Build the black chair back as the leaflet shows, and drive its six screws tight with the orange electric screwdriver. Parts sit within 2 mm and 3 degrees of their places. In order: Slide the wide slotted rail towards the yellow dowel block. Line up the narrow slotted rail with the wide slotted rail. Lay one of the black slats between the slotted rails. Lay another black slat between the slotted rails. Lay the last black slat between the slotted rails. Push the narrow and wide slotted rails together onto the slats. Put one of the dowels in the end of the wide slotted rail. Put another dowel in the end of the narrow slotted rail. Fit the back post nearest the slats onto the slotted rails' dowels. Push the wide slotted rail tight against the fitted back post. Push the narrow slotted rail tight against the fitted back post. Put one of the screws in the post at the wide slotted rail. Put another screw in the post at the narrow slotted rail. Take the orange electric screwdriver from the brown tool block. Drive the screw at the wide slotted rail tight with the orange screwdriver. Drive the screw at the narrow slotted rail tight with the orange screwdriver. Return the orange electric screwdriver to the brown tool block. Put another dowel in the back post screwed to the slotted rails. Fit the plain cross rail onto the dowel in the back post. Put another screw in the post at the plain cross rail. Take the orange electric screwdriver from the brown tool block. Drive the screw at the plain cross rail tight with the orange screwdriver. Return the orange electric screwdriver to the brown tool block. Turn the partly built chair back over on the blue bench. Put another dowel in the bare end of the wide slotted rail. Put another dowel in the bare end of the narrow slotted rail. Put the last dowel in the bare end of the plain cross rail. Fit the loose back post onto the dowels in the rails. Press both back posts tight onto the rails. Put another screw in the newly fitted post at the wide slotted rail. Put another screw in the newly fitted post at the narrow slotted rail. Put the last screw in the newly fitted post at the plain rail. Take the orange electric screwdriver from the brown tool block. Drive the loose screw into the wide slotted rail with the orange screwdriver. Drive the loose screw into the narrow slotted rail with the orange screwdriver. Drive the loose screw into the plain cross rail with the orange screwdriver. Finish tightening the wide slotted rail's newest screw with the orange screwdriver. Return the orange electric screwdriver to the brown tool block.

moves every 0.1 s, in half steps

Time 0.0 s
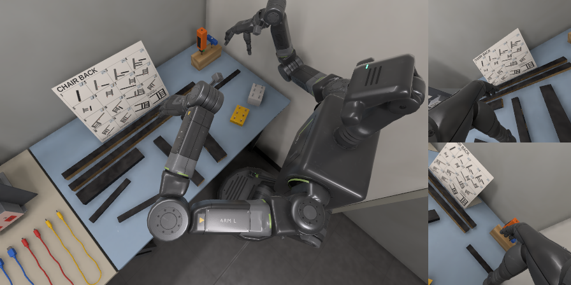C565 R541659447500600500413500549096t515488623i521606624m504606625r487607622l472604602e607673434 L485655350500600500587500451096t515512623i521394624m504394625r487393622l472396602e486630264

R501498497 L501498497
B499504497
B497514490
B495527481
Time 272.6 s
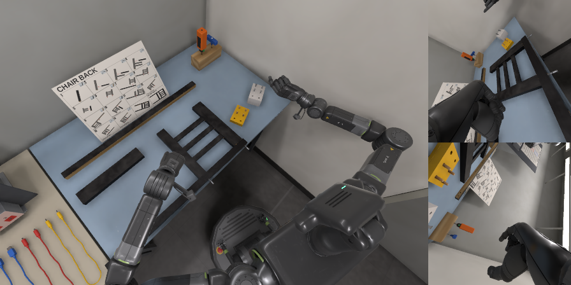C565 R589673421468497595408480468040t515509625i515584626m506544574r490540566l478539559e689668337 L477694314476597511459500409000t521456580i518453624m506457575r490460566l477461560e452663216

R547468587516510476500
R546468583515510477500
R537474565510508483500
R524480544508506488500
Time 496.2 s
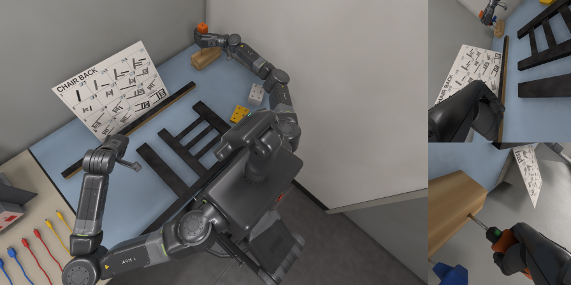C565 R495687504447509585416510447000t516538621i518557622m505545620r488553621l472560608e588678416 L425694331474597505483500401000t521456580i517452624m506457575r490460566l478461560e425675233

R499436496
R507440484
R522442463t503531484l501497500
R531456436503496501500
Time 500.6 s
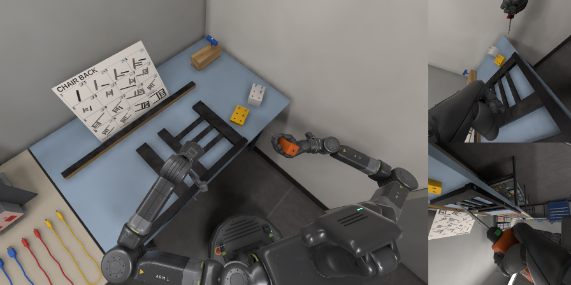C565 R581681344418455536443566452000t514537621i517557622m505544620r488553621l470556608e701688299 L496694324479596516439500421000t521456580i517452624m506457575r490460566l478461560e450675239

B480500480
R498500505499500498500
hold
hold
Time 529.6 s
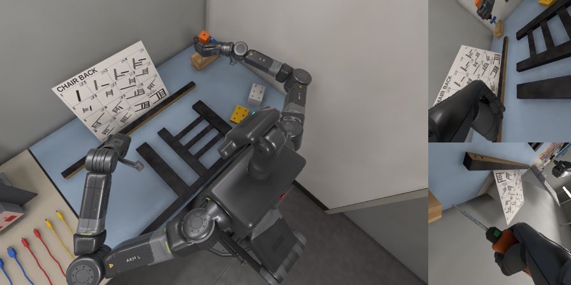C565 R495673476436492577424520439000t515540619i522558623m504546621r488554621l473562609e611675414 L426694331475597504483500401000t521456580i518453624m506457575r490460566l478461560e427675233

R507480594473526498500
R504482591473524498500
R503484583476522499500
R500490571480518499500
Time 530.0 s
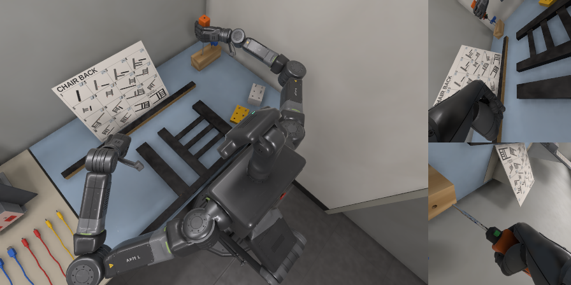C565 R497671494449505586415511448000t515540619i522558623m504546621r488554621l473562609e602667417 L426694331475597504483500401000t521456580i518453624m506457575r490460566l478461560e428675233

R495504553487512499500
R490514539
R487520527497502499500
R490516517
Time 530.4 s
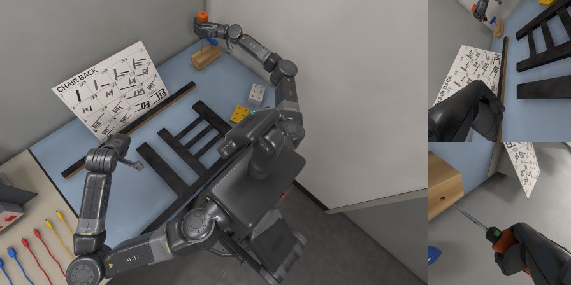C565 R495675504453511588412508452000t515540619i522558623m504546621r488554621l473562609e593668419 L426694331475597504483500401000t521456580i518453624m506457575r490460566l478461560e428675233

R494510507
hold
R501496497
hold
hold
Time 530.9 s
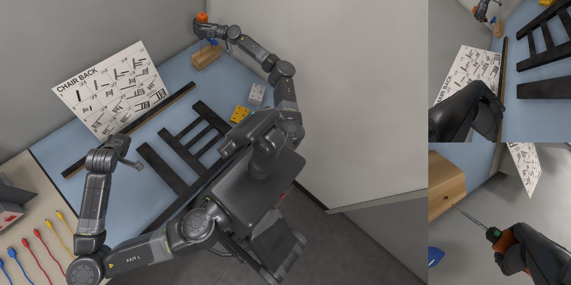C565 R495676505453511588412508453000t515540619i522558623m504546621r488554621l473562609e591669419 L426694331475597504483500401000t521456580i518453624m506457575r490460566l478461560e428675233

R499502496
R498508494499500498500
R498510494499500496500
R500508494499500496500
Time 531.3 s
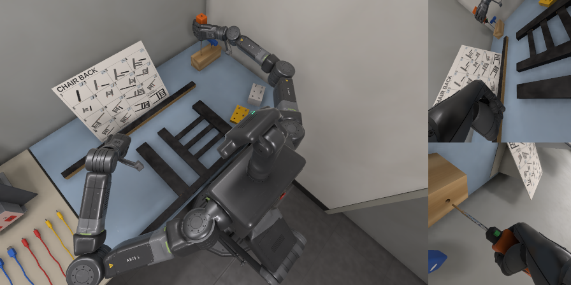C565 R494678505454511588412509453000t515540619i522558623m504546621r488554621l473562609e591670419 L426694331475597504483500401000t521456580i518453624m506457575r490460566l478461560e428675233

hold
R501500497499500498500
R501496497
hold
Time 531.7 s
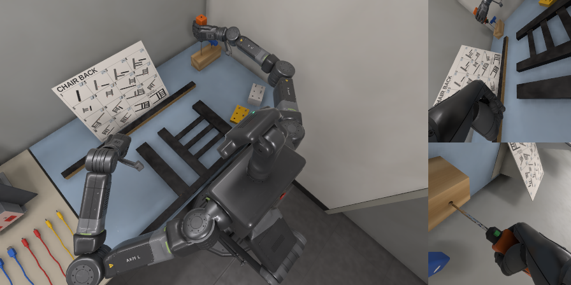C565 R494679505454512588412510453000t515540619i522558623m504546621r488554621l473562609e591670419 L426694331475597504483500401000t521456580i518453624m506457575r490460566l478461560e428675233

hold
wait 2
R501494497
R500492496t500528486m501498499l499497500
hold
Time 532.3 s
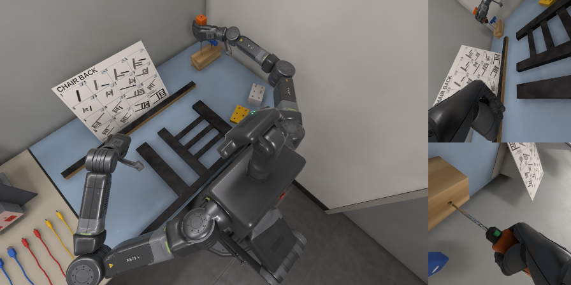C565 R494678504454512588413510453000t515540619i522558622m505546621r488554621l473562609e591669419 L426694331475597504483500401000t521456580i518453624m506457575r490460566l478461560e428675233

Rm500497498
Rm500496497
hold
Rm500498499
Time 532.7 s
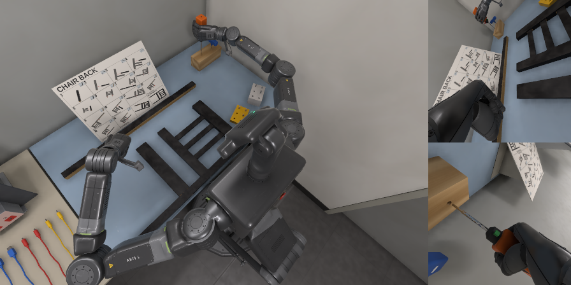C565 R494678504454512588413510453000t515540619i522557622m505545620r488554621l472562609e591669419 L426694331475597504483500401000t521456580i518453624m506457575r490460566l478461560e428675233

R501498497
R501500497
hold
R501496497
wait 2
R503494497502500499500
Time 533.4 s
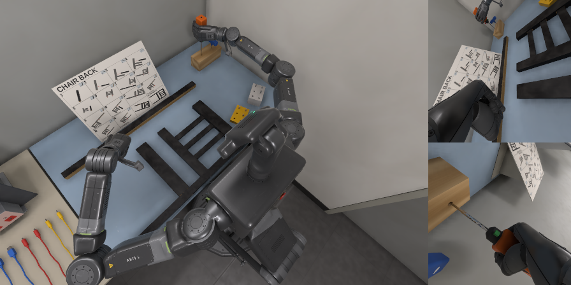C565 R494679504454512588413510453000t514540619i522557622m504545620r488554621l472562609e591670419 L426694331475597504483500401000t521456580i518453624m506457575r490460566l478461560e428675233

hold
R504496499
hold
hold
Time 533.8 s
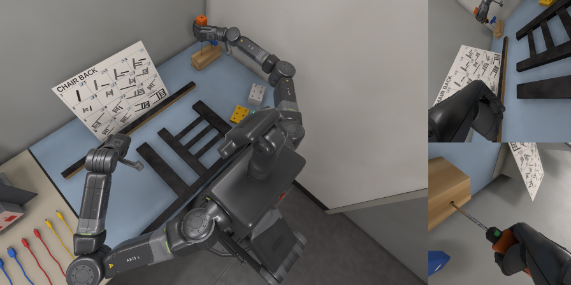C565 R494679505454511588413510453000t514540619i522557622m504545620r488554621l472562609e592670419 L426694331475597504483500401000t521456580i518453624m506457575r490460566l478461560e428675233

hold
R500496496
hold
hold
Rm500499500l500496499
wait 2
R499498496
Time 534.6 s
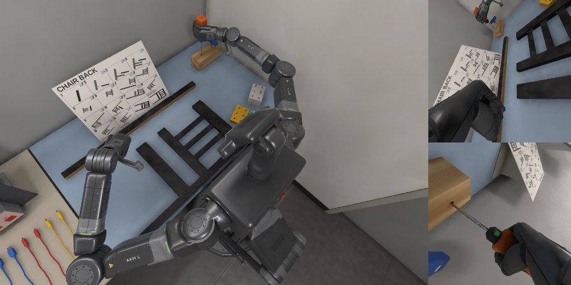C565 R494679504454511588413510453000t514540619i522557622m504546621r488554621l473561609e592670419 L426694331475597504483500401000t521456580i518453624m506457575r490460566l478461560e428675233

R499502496
R501506497
R501508497
R501508497
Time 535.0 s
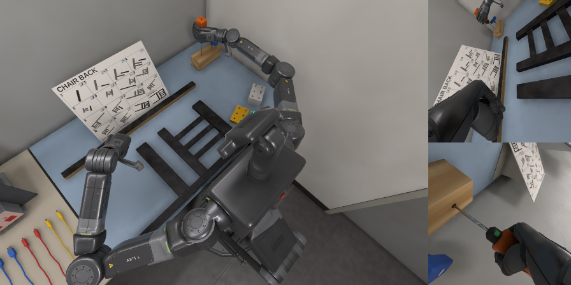C565 R494681504454511588413510453000t514540619i522557622m504546621r488554621l473561609e592671419 L426694331475597504483500401000t521456580i518453624m506457575r490460566l478461560e428675233

R501508497
R501506497m501498499l499498500
R501508497
R501508497
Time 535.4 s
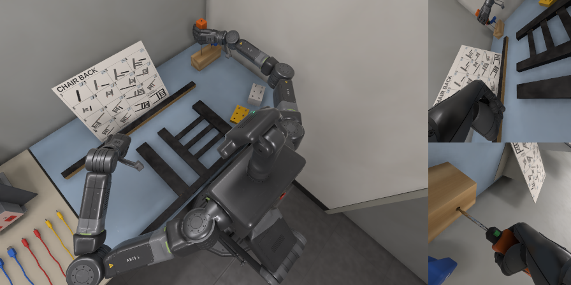C565 R494684504454511588413510453000t514540619i522557622m505546621r488554621l473562609e591672419 L426694331475597504483500401000t521456580i518453624m506457575r490460566l478461560e428675233

R501508497t501528486m500496497
R501506497
R501508497
R501508497m501499500
